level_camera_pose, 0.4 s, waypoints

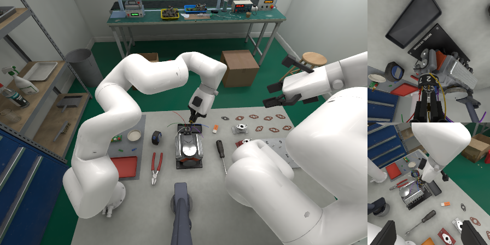R 301 378 378, -67 70 26, 48 14 86, 89. L 48 606 448, -37 84 -41, 75 0 -67, 4. Camera 797, 0 82 57, 100 0 0
R575594344433570526548514586089 L512651362463584459575500433004

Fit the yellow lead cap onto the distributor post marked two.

L512656362463584459574500433000
